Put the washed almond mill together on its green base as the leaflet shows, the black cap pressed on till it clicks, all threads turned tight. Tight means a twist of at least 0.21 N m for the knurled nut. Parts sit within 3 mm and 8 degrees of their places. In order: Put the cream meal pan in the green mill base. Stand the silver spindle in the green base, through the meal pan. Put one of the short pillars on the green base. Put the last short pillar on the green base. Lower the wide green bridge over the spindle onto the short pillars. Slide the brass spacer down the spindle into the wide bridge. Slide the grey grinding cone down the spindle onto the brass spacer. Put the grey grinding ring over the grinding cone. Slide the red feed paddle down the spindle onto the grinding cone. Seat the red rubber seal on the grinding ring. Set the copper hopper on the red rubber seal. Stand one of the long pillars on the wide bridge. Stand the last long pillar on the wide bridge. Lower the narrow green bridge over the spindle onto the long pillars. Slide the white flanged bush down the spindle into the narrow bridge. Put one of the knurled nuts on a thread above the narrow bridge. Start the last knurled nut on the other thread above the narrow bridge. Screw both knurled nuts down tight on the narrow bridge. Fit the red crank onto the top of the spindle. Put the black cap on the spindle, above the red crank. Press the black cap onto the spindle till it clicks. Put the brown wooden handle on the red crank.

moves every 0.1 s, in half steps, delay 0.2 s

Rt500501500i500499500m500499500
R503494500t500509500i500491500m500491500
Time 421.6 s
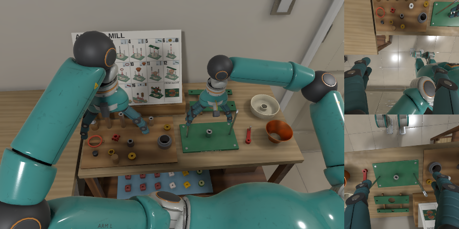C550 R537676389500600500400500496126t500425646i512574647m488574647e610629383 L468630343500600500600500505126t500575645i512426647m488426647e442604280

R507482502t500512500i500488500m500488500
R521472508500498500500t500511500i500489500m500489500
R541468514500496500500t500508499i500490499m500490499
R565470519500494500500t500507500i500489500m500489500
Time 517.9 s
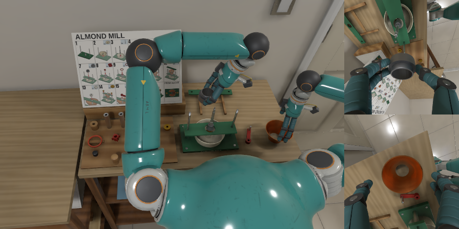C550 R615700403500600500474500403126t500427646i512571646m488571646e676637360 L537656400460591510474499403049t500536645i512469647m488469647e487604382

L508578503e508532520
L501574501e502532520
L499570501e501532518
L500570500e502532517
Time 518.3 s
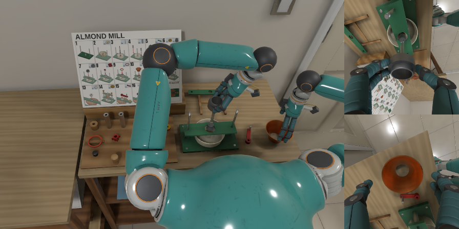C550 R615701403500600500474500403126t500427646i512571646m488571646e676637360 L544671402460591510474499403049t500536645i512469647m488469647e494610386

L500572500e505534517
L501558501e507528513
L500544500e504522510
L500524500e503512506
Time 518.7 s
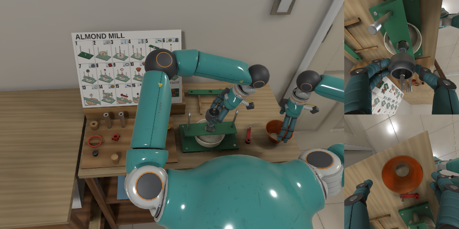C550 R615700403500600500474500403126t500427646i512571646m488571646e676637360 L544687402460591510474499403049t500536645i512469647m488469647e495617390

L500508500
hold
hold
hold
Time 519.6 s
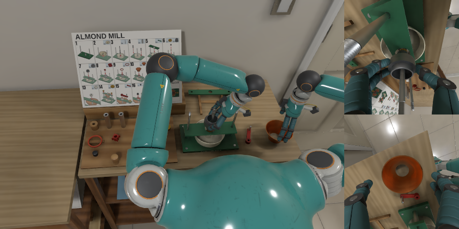C550 R615700403500600500474500403126t500427646i512571646m488571646e676637360 L544696402460591510474500403049t500536645i512469647m488469647e496622392

L500522500
L500512500
hold
hold
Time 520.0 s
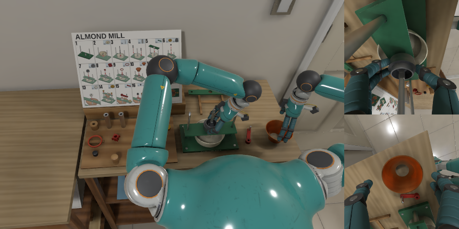C550 R615700403500600500474500403126t500427646i512571646m488571646e676637360 L544702402461592510474500403049t500536645i512469647m488469647e495625393

L500502500t500483496i500514497m500513497
Lt500494499i500505499m500505499
Lt500501500i500499500m500499500
Lt500502500i500498500m500498500
Lt500503500i500496500m500497500
Lt500503500i500495500m500496500
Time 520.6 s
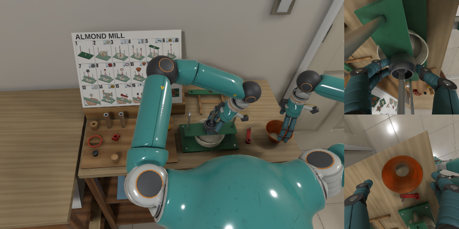C550 R615700403500600500474500403126t500427646i512571646m488571646e676637360 L544702402461592511474500403051t500537645i512469646m488469647e495625393

Lt500507500i500488500m500490500
Lt500505500i500487500m500492500
Lt500502500i500491500m500494500
Li500498500
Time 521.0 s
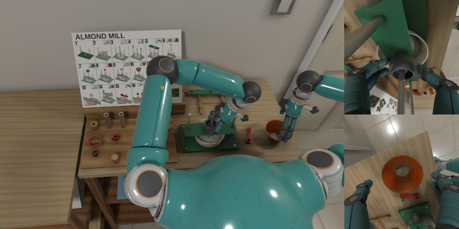C550 R615700403500600500474500403126t500427646i512571646m488571646e676637360 L544702401461592510474500403064t500543645i512462646m488462647e495625393

L500498500
L500488500i500502500
L497474500500498500500
L489456500500490497500
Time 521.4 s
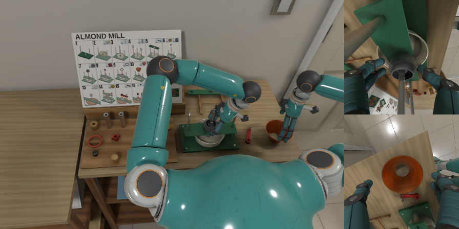C550 R615700403500600500474500403126t500427646i512571646m488571646e676637360 L544702401461592510474500403069t500544645i512457646m488459647e495625393

L472444499499480496500
L443442498499466493500e435466487
L418448497499454493500e409466482
L404462497500446492500e393474477
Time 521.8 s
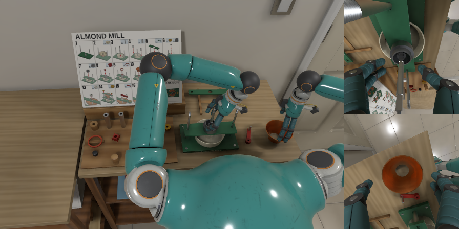C550 R615700403500600500474500403126t500427646i512571646m488571646e676637360 L540692401463593506485500401068t500543645i512458646m488458647e491621392

L400474498502440490500
L400484498503434489500
L402492498503434489500
L408496499505434490500e397502452
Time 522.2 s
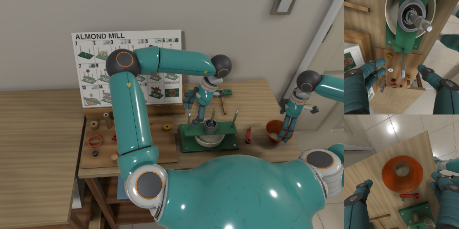C550 R615700403500600500474500403126t500427646i512571646m488571646e676637360 L519684401470595492527501404068t500543645i512458646m488458647e469615387

L411500499507434490500e403502443
L412502497507434490500e409506438
L412506497507436493500
L412508497509434495500
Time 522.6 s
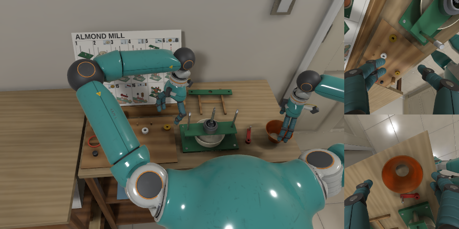C550 R615700403499600500474500403126t500427646i512571646m488571646e676637360 L499684400484598485570500429068t500543645i512458646m488458647e445616376

L414512496511434495500
L412516494511436498500
L411520496511436498500
L407526497513434499500
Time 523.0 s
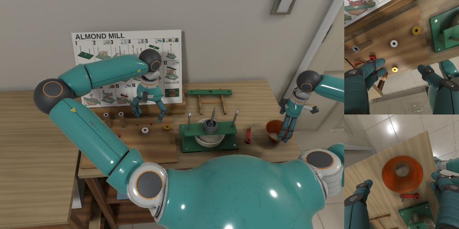C550 R615700403500600500474500403126t500427646i512571646m488571646e676637360 L481686399496599487596500471068t500543645i512458646m488458647e427620361

L405532496511436500500
L407544494510442502500
L414552496508448503500
L435558498507460504500
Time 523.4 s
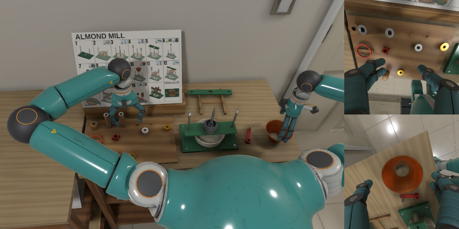C550 R615700403500600500474500403126t500427646i512571646m488571646e676637360 L460692399502600495598499519068t500543645i512458646m488458647e415627344

L458558499504472504500
L480546499503484503500
L493532501501492501500
L499516501
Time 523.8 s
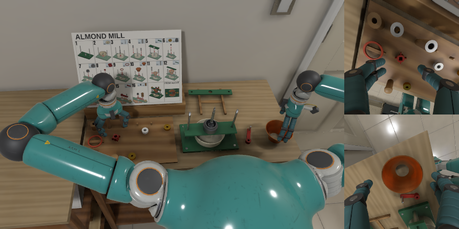C550 R615700403500600500474500403126t500427646i512571646m488571646e676637360 L448704398500600499589500545068t500543645i512458646m488458647e411632335

L500506500
hold
hold
Lt500496500i500505500m500504500
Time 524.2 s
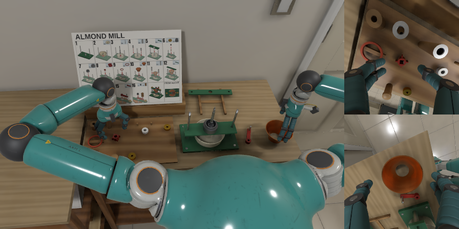C550 R615700403500600500474500403126t500427646i512571646m488571646e676637360 L447707398500600500588500547068t500543645i512458646m488458647e411633335

Lt500488500i500512500m500512500
Lt500494500i500504500m500504500
Lt500498500i500502500m500502500
Lt500495500i500505500m500504500
Lt500495500i500505500
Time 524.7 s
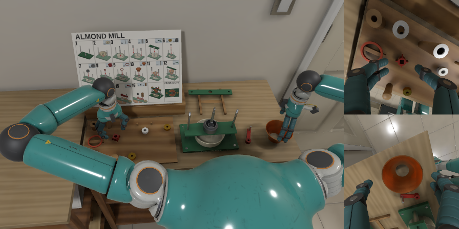C550 R615700403500600500474500403126t500427646i512571646m488571646e676637360 L447707398500600500588500547053t500536645i512465646m488466647e411633335

Lm500505500
Lt500495499i500504499m500504499
Lt500487497i500510498m500510498
L501508499501502499500t500500501i500501500m500501500
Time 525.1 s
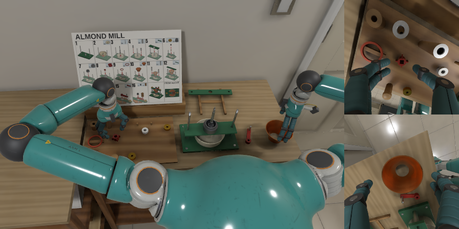C550 R615700403500600500474500403126t500427646i512571646m488571646e676637360 L447707398500600500588500547046t500532645i512468646m488469647e411633335

L501518499t500503501e501498501
L501530499500502500500m500496501e503494506
L501534501i500498501e502500511
L500530500500502500500
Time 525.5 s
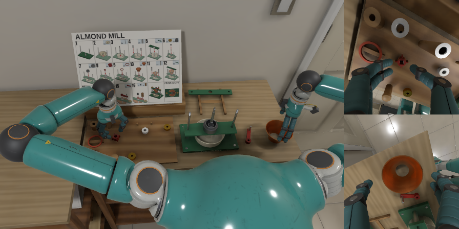C550 R615700403500600500474500403126t500427646i512571646m488571646e676637360 L448709398500600500589500546039t500528645i512472646m488472646e410633335

L500524500
L500512500
hold
hold
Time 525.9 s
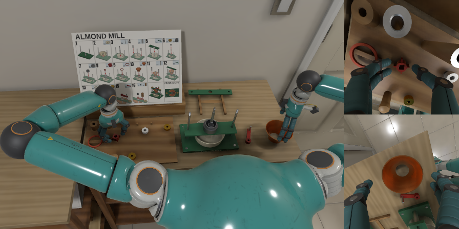C550 R615700403500600500474500403126t500427646i512571646m488571646e676637360 L448716398500600500589500545043t500531645i512470647m488471647e411633337

Lt500495500i500505500m500505500
hold
Lt500495500i500505500m500505500
Lt500495500i500505500m500505500
Lt500495500i500505500m500505500
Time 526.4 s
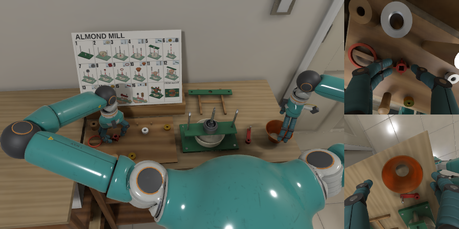C550 R615700403500600500474500403126t500427646i512571646m488571646e676637360 L448716398500600500589500545037t500527645i512473647m488474647e411633337

Lt500495500i500505500m500505500
Lt500495500i500505500m500505500
Lt500495500i500505500m500505500
Lt500500499i500505500m500501500
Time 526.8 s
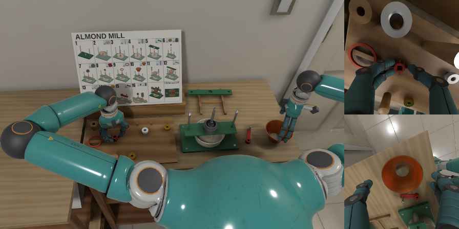C550 R615700403500600500474500403126t500427646i512571646m488571646e676637360 L448716398500600500589500545026t500522645i512478647m488479647e411633337

Lt500497499i500502499m500502499
Lt500492497i500505498m500506498
Lt500487496i500507497m500509497
L500494500t500490497i500506498m500507498
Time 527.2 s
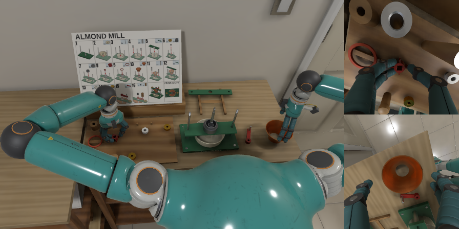C550 R615700403500600500474500403126t500427646i512571646m488571646e676637360 L448716398500600500589500545023t500521645i512482647m488481647e411633337

L501480499500502500500i500507498
L508462500500508500500
L523444501500516500500
L540432501500524500500
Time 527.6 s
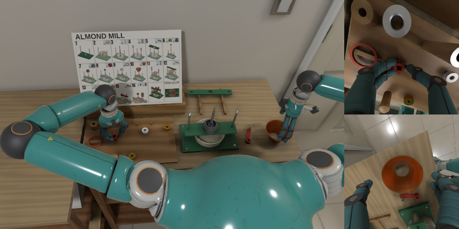C550 R615700403500600500474500403126t500427646i512571646m488571646e676637360 L448714398500600500590500545021t500519645i512482647m488481647e411633337

L559424502500536500500
L576424502500546500500
L585430503500552500500e530466549
L590434506500558500500t500491497m500508498e537458553
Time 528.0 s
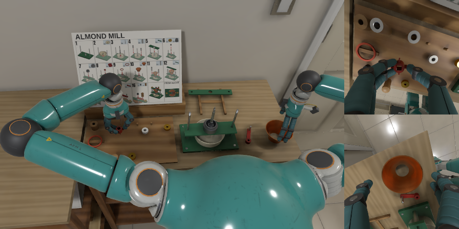C550 R615700403500600500474500403126t500427646i512571646m488571646e676637360 L456700398500600501596500527021t500519645i512482647m488481647e412630338

L592438504500562500500
L595442504499566499500
L596446503497568500500
L599450503500568500500e559462560
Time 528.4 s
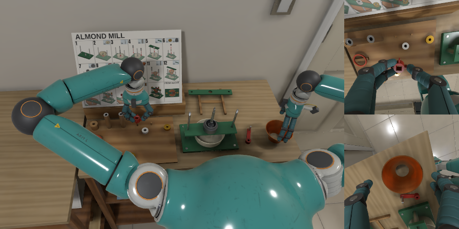C550 R615701403500600500474500403126t500427646i512571646m488571646e676637360 L476685399500600501599500484021t500519645i512482647m488481647e419622349

L602452503500570500500e565462557
L600456504500568500500e570466555
L603458505500566500500e575472553
L606460505501562499500e579476552
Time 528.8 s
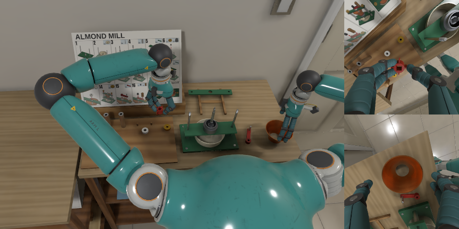C550 R615700403500600500474500403126t500427646i512571646m488571646e676637360 L497674400500600500578500437021t500519645i512482647m488481647e432614363

L606464505499558499500e583480548
L605468503499554499500e589484545
L605476503500548500500e591490541
L596488503501538499500e584496534
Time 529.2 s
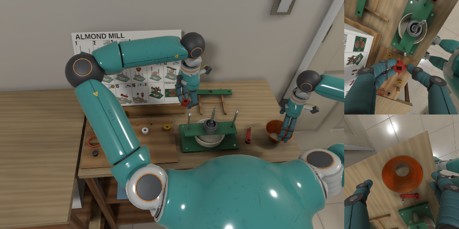C550 R615700403500600500474500403126t500427646i512571646m488571646e676637360 L520665401500600500541500409021t500519645i512482647m488481647e450608374

L578506504501526499500e569502526
L552518503501516499500t500490496i500508497m500509497e545506518
L524526502500508500500e519510512
L504524502e504510507
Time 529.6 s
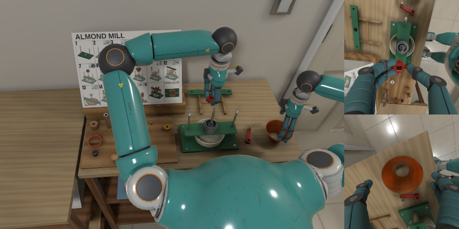C550 R615701403500600500474500403126t500427646i512571646m488571646e676637360 L540663401500600500512500401021t500519645i512482647m488481647e468607382

Le496504501
hold
L500500500
hold
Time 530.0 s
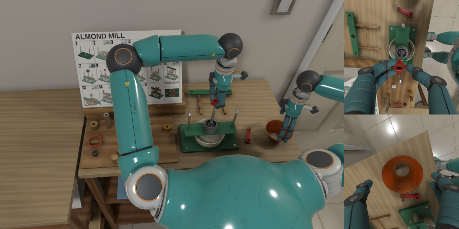C550 R615700403500600500474500403126t500427646i512571646m488571646e676637360 L543667402500600500509500400020t500519645i512482646m488481647e471609383

L500500500500502500500
L500502497500506500500
L502504496501510501500
L500506494501512501500
L499508496501512501500
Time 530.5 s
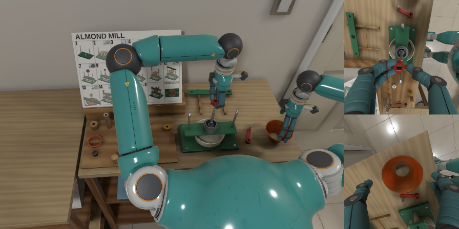C550 R615700403500600500474500403126t500427646i512571646m488571646e676637360 L543667401500600500507500400020t500519645i512482646m488481647e470609383

L500512497501508501500
L501520499501504501500
L500528500
L500538500
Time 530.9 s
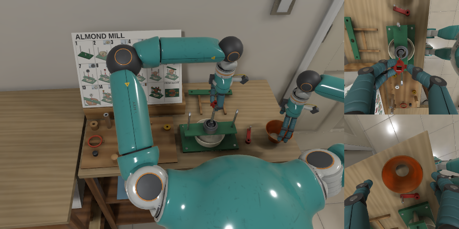C550 R615700403500600500474500403126t500427646i512571646m488571646e676637360 L543669400499600501499501400020t500519645i512482646m488481647e471610384

L499550501
L499560501e500520511
L501564501e502520511
L501560501
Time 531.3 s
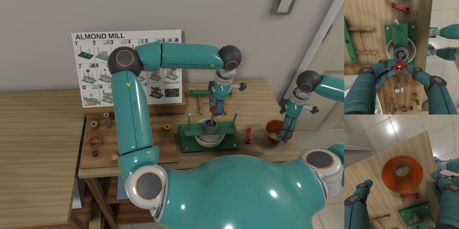C550 R615700403500600500474500403126t500427646i512571646m488571646e676637360 L543677400499600502498502400020t500519645i512482646m488481647e470613386

L500548500
L500534500
L500524500500496500500
L500518500500492500500
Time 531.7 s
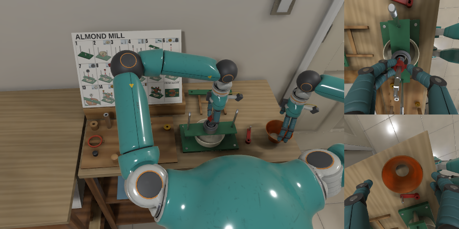C550 R615700403500600500474500403126t500427646i512571646m488571646e676638360 L543690401499600501498501400020t500519645i512482646m488481647e471618389

L500514500500492500500
L500508500500494500500
L500504500
Lt500488496m500510496
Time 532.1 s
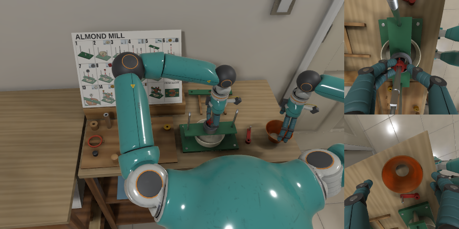C550 R615700403500600500474500403126t500427646i512571646m488571646e676638360 L543694400499600501502501400020t500519645i512482646m488482647e472620390

Li500508498
hold
Lt500494498i500504499m500505499
Lt500500499i500499500m500500501
Lt500501500i500498500m500498500
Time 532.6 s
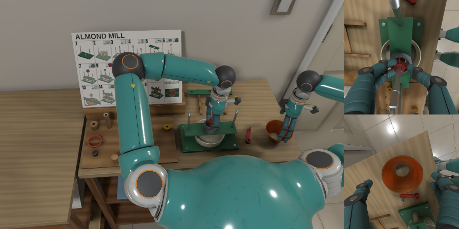C550 R615700403500600500474500403126t500427646i512571646m488571646e676638360 L543695400499600501503501400020t500519645i512483646m488482646e472620390

Lt500503500i500497500m500497500
Lt500503500i500496500m500496500
Lt500508500i500492500m500492500
Lt500516500i500484500m500484500
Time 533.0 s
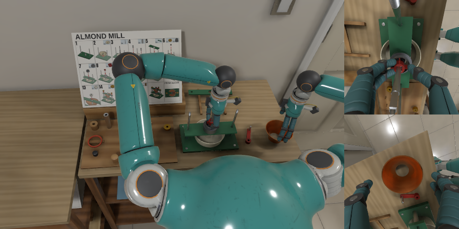C550 R615700403500600500474500403126t500427646i512571646m488571646e676638360 L543695400499600501503501400024t500521645i512480646m488480647e472620390

Lt500519500i500480500m500481500
Lt500515500m500485500
Lm500491500
Li500496500
